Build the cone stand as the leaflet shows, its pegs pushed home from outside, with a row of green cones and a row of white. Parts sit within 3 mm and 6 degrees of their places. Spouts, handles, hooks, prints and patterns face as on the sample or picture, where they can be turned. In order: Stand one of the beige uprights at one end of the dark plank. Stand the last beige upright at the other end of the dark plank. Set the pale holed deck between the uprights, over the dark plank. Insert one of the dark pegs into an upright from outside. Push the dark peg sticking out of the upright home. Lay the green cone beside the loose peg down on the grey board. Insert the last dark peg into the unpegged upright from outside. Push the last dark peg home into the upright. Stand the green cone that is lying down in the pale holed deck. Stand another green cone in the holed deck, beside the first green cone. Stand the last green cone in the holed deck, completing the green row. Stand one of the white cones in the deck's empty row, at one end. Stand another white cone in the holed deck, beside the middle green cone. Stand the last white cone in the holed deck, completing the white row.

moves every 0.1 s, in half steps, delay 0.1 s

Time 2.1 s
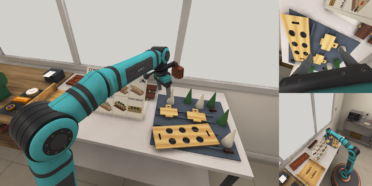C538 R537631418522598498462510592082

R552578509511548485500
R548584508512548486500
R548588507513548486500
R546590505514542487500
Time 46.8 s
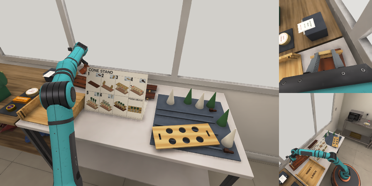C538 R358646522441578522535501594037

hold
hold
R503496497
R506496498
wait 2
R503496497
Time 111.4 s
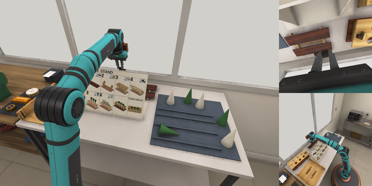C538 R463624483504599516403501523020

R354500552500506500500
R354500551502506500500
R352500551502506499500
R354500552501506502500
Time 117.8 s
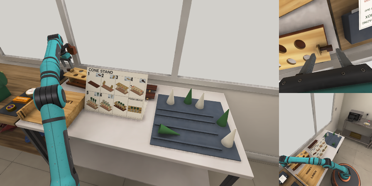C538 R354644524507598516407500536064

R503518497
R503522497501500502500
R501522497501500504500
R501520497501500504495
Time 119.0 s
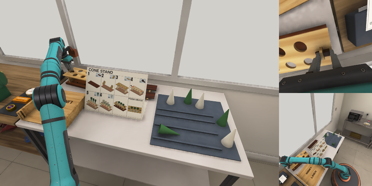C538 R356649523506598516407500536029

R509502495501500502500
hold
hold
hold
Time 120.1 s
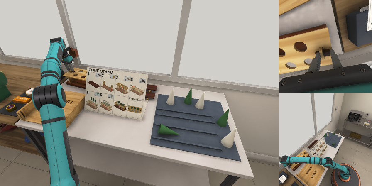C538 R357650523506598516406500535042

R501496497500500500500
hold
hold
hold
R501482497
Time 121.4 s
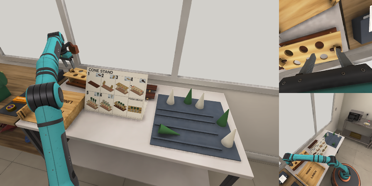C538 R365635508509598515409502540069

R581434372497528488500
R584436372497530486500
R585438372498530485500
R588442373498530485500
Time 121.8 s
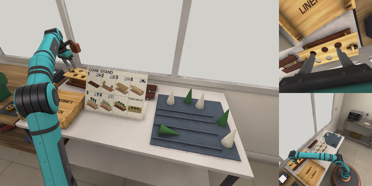C538 R379625487518598512417509554068

R593446375499530484500
R599452375500530483500
R603456376499530483500
R606462378501530483500
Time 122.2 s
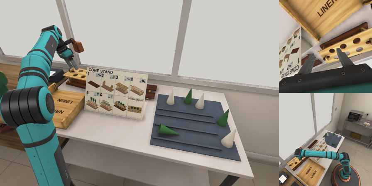C538 R391618471526596508426515565068

R610466381502530482500
R611470382502530483500
R613474384503530481500
R617478386504530482500
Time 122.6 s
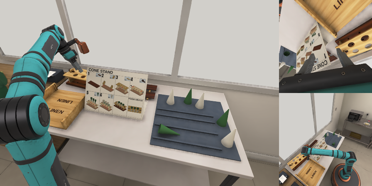C538 R409612450537593504440521578068

R619482389504530481500
R621484390505530482500
R624486392505528480500
R624490393506528480500
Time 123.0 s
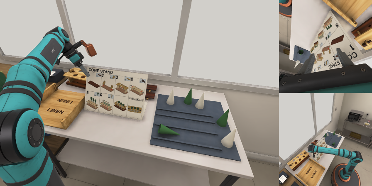C538 R425610436544590500454523586068

R624494395508528479500
R628498397508528480500
R629502398508526477500
R630508400509526478500
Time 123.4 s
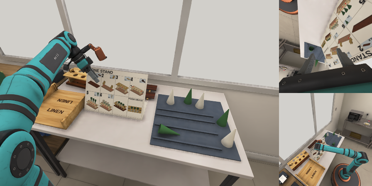C538 R444609420553585496469524592068

R631516405510526478500
R631524408511526478500
R631530414510524477500
R632540419511524477500
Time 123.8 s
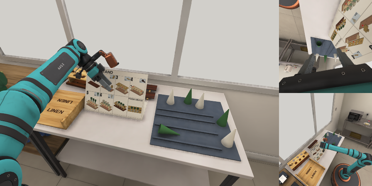C538 R466612404562578492487521597068

R632548426512524477500
R630562435513524477500
R627572444512522476500
R623586455514522478500
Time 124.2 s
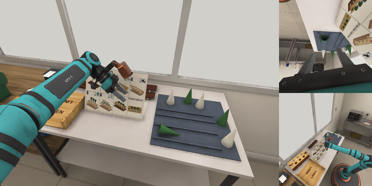C538 R484619394568572488500516599068

R616596467515522477500
R612604476514520479500
R607610485513518478500
R605614488511514482500
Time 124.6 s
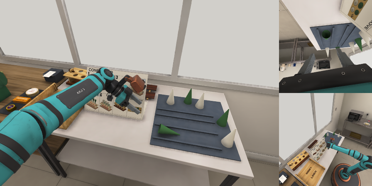C538 R504635387575564485514507599068

R602616489509512484500
R594610491
R582600492505504493500
R562580493503502495500
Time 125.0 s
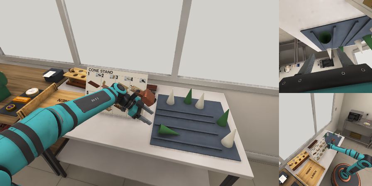C538 R519652386579559482521501598068

R542558494
R524534496
hold
hold
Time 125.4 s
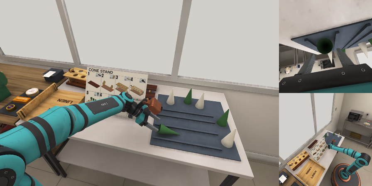C538 R526661385580558482521500598068

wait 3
R498498499
R496498499
hold
hold
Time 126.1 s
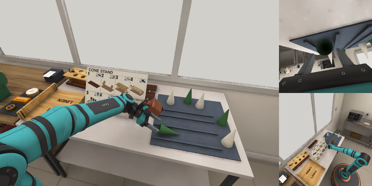C538 R526662385580558483521500598068

R498498500
hold
hold
R503508497
R509518496500500500496
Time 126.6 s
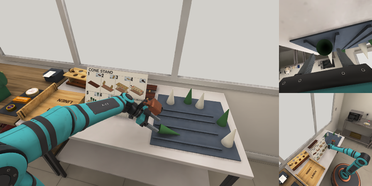C538 R526662385580558483521500598068

R515530494
R519534495500500500496
R517532494
R515526494500500500496
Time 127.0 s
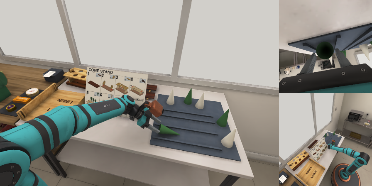C538 R528666385580558483521500598060

hold
R503506497500500500496
hold
hold
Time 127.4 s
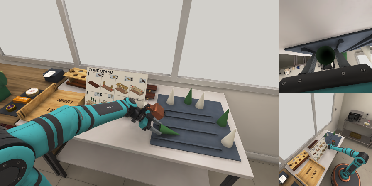C538 R530669384580558482522500598055

R500486500
R500466502500500500496
R502434516502500501500
R502404534505502503500
R505384554507502504500
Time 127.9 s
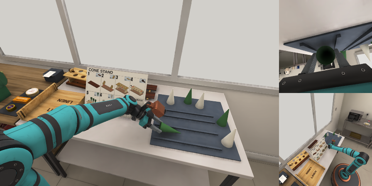C538 R530663385580558483521500598055

R507374570510504508500
R508372580514504513500
R510370584517506518500
R509370587520506522500
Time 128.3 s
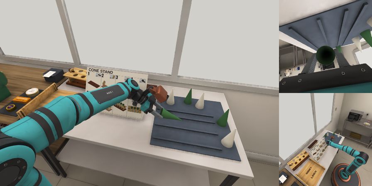C538 R531645396576563484524496597055

R508370587523508523500
R503372591523508522500
R499374592524510524500
R487378597522510524500
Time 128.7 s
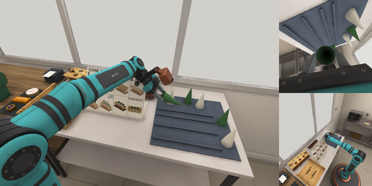C538 R533626410567573489529488595055

R477382601524510526500
R460390606522510526500
R445400609523510526500
R429412613521510526500
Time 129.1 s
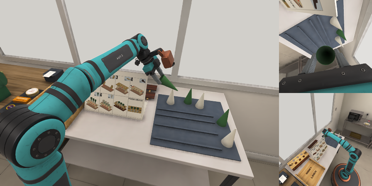C538 R528606428555584495537481591055

R416424614522512525500
R404436612521512528500
R391448610520512528500
R384460607519512528500
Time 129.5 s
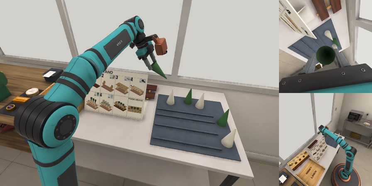C538 R517597443544590501545477586055

R375472605518512529500
R372482602517512529500
R368488598518514529500
R364494596517514530500
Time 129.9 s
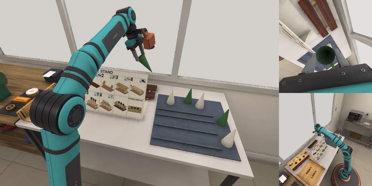C538 R499592459531595507554476581055

R362498593516514530500
R360504593515514531500
R361506591516514530500
R359512590515514531500
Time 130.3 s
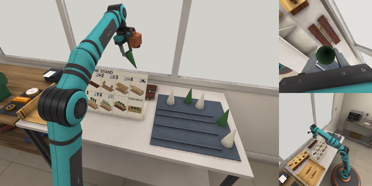C538 R478592474517598514563479575055

R361514590516514531500
R360520587516512532500
R361524587514514531500
R362530583513514532500
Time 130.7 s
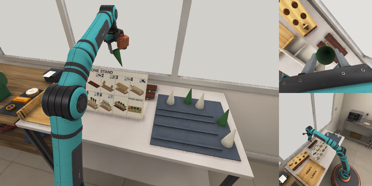C538 R454595490501598522572484568055

R361540580511514532500
R364552574512512532500
R366564567511512530500
R371578559510510526500
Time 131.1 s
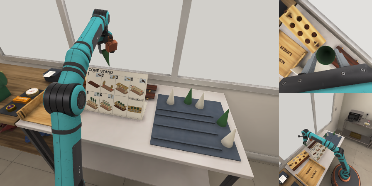C538 R436601500489596527578492562055

R377584550508508522500
R389588545505506516500
R405582539503504512500
R434570525
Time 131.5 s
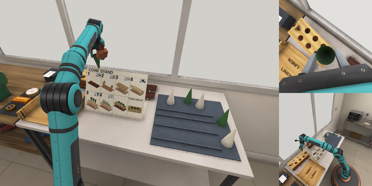C538 R415615510479593531581499559055

R460554513
R483532503
hold
R498504499
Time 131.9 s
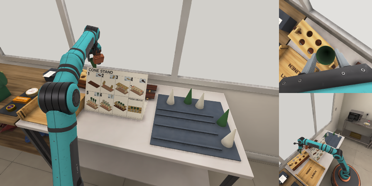C538 R410622512477592532581500558055

hold
hold
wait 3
R504496495
hold
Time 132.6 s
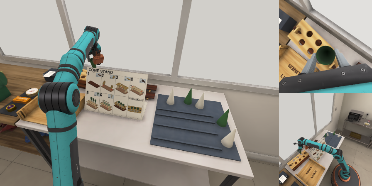C538 R410622512477592531581500558055

hold
R505510496
R505524496
R505550496502502501500
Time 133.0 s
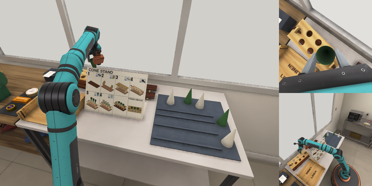C538 R411624511477592531581500558055

R504570495
R504584495
R502586497
R502574497
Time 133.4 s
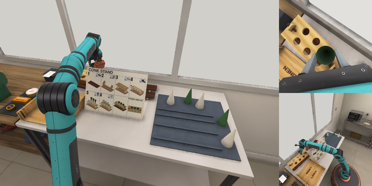C538 R411635511477592532582500558055

R501558498
R501540496
R501528496
R501516496
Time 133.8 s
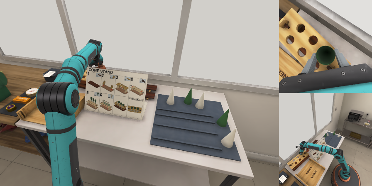C538 R411644511477592532582500558055

R501508498500500500510
R501502498500500500509
hold
hold
